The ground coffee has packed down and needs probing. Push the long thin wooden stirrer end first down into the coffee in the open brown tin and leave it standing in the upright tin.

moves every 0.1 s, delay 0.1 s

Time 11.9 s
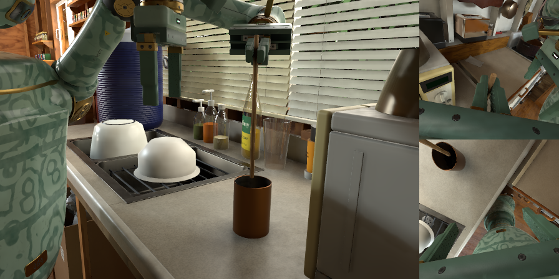C514 R484515377500600499483499402110e450471315 L520498384479531407402500522007e461468416

L500539503
L500536502
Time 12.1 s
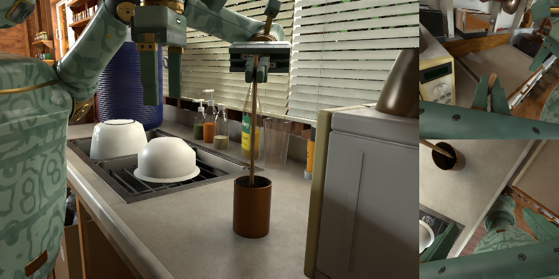C514 R484515378500600499483499402110e450471315 L520507384479532407402500522007e463470416

L500528502
L500522501
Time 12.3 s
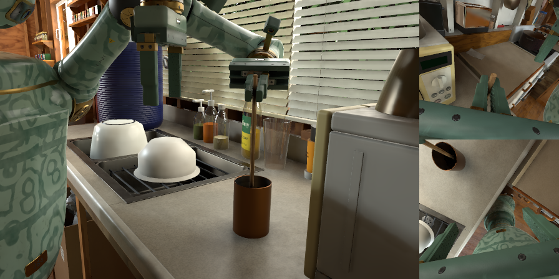C514 R484515377500600499483499402110e450471315 L520514385479532407402500522007e465473415

L499517501
L499516501
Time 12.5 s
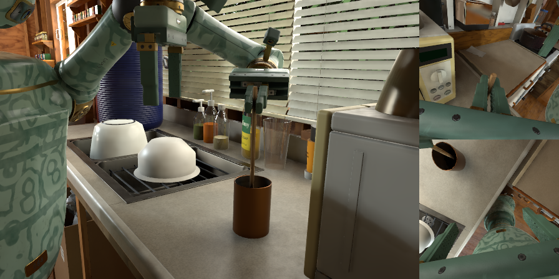C514 R484515378500600499483499402110e450471315 L520519385479532408402500522007e467475415

L500515501
L500514501
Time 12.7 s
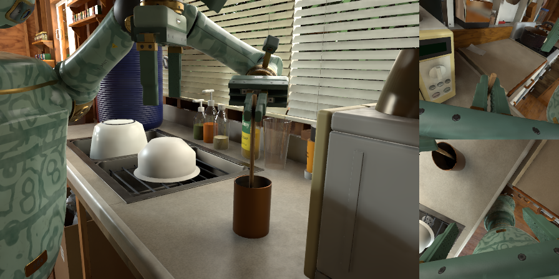C514 R484515377500600499483499402110e450471315 L520522385479532408402500522007e467476414

L500508501
hold
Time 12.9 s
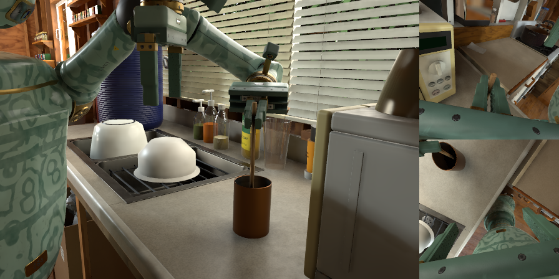C514 R484515378500600499483499402110e450471315 L520525385479532407402500522007e469477414

hold
hold
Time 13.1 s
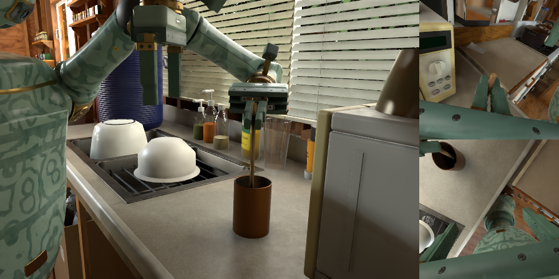C514 R484515377500600499483499402110e450471315 L520525385479532407402500522007e469478414

hold
L499501500500500500540
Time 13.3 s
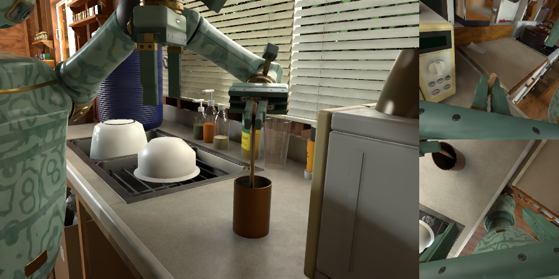C514 R484515377500600499483499402110e450471315 L520525385479532407402500522007e469478414

L499501500500500500540
L499501500500500500537
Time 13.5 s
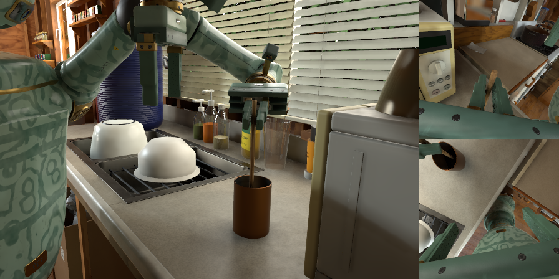C514 R484515378500600499483499402110e450471315 L520525385479532407402500522028e469478414

hold
L500498501
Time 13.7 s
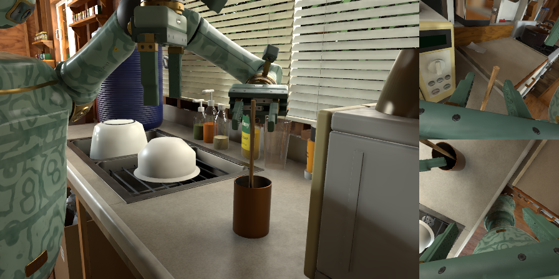C514 R484515377500600499483499402110e450471315 L520525385479532407402500522049e469478414

L501495507
L503491515
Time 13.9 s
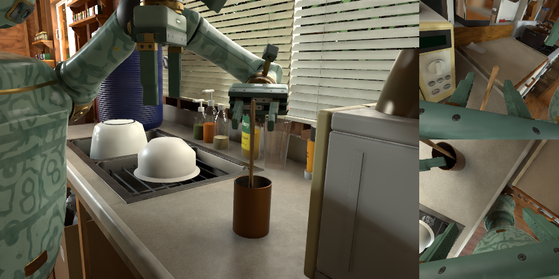C514 R484515377500600499483499402110e450471315 L520525386479532408402500522049e469478414

L505487524
L506484529
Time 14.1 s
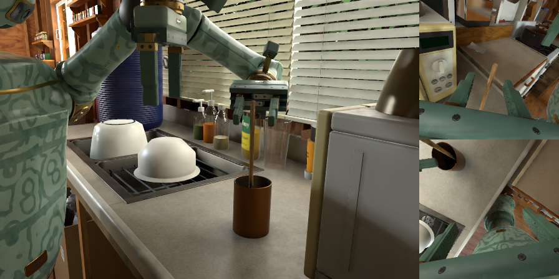C514 R484515377500600499483499402110e450471315 L521523389479532407402500522049e469477417

L507483531
L507484529
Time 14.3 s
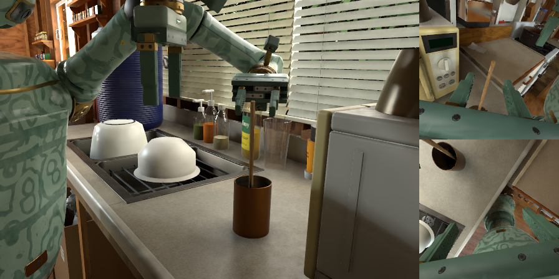C514 R484515378500600499483499402110e450471315 L522519396479532407402500522049e470474422

L505487523e503496518
L503490516e502498512
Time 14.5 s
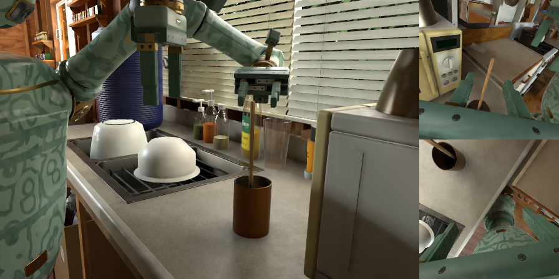C514 R484515378500600499483499402110e450471315 L524516402479532407402500522049e471473428

L501494508
hold
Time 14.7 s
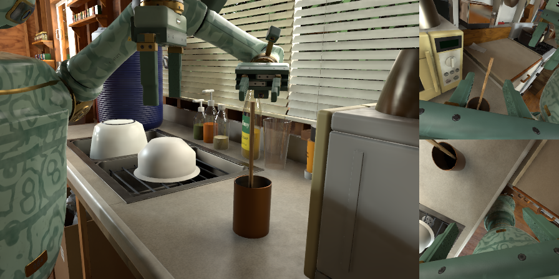C514 R484515378500600499483499402110e450471315 L524515405479532407402500522049e472472430

hold
hold
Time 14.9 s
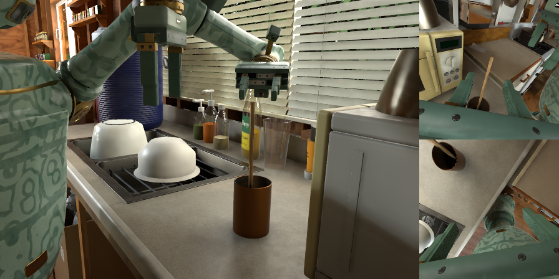C514 R484515378500600499483499402110e450471315 L524514405479532407402500522049e472472431

hold
hold
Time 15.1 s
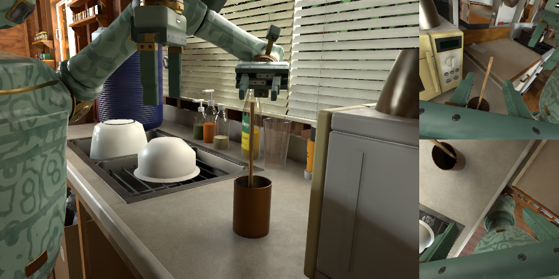C514 R484515378500600499483499402110e450471315 L524514405479532407402500522049e472472431

hold
hold
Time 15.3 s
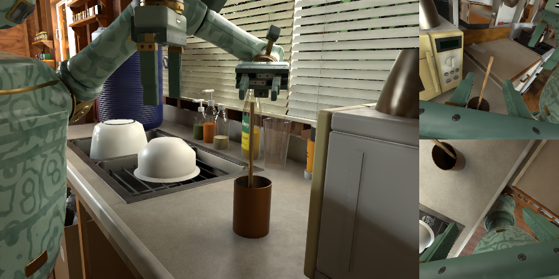C514 R484515378500600499483499402110e450471315 L524514405479532407402500522049e472472431

hold
hold
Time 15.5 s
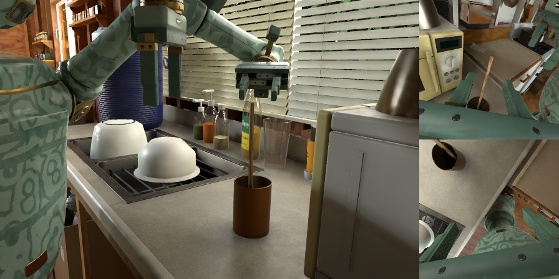C514 R484515378500600499483499402110e450471315 L524514405479532407402500522049e472472431

hold
hold
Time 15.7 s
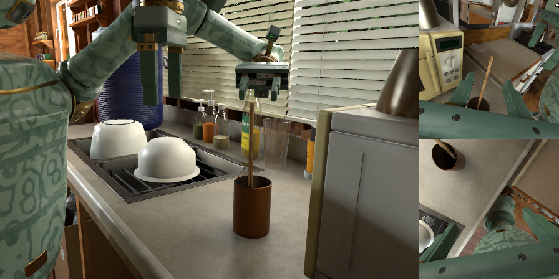C514 R484515378500600499483499402110e450471315 L524514405479532407402500522049e472472431

hold
hold
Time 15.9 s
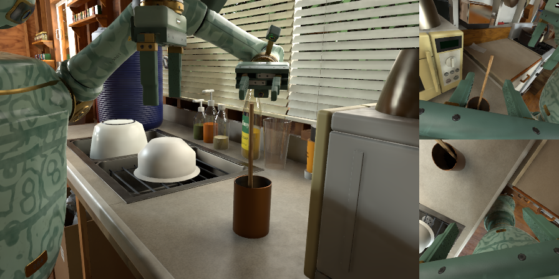C514 R484515378500600499483499402110e450471315 L524514405479532407402500522049e472472431

hold
hold
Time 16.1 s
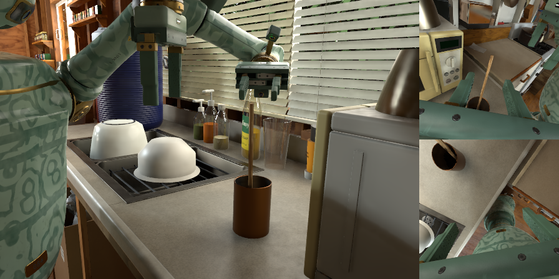C514 R484515378500600499483499402110e450471315 L524514405479532407402500522049e472472431

hold
hold
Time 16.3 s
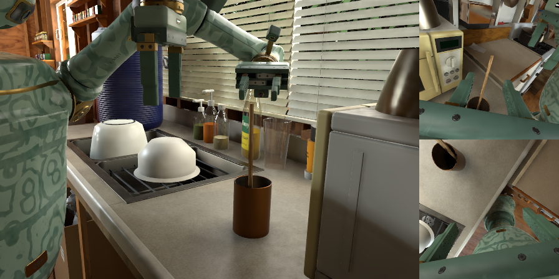C514 R484515378500600499483499402110e450471315 L524514405479532407402500522049e472472431

hold
hold
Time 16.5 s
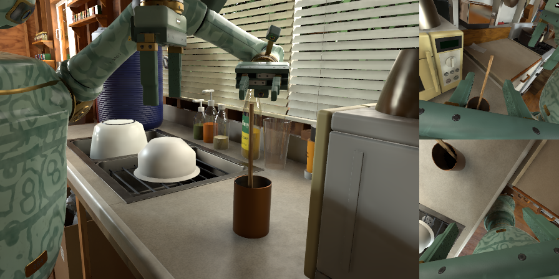C514 R484515378500600499483499402110e450471315 L524514405479532407402500522049e472472431

hold
hold
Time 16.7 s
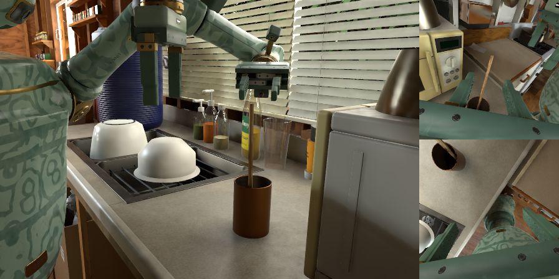C514 R484515378500600499483499402110e450471315 L524514405479532407402500522049e472472431

hold
hold
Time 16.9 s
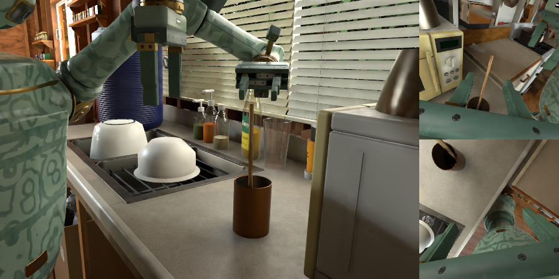C514 R484515378500600499483499402110e450471315 L524514405479532407402500522049e472472431

hold
hold
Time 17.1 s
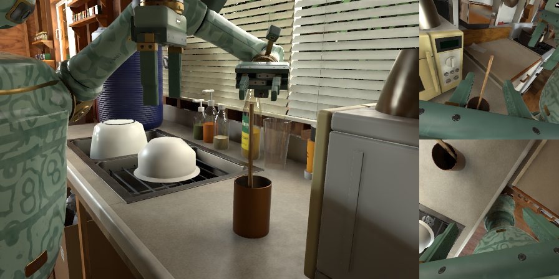C514 R484515378500600499483499402110e450471315 L524514405479532407402500522049e472472431

hold
hold
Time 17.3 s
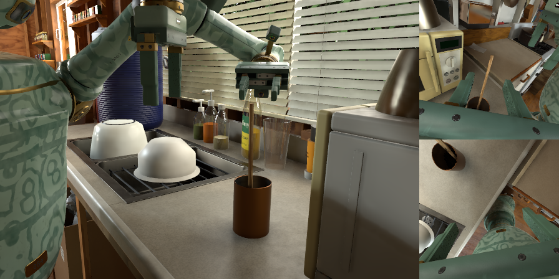C514 R484515378500600499483499402110e450471315 L524514405479532407402500522049e472472431

done
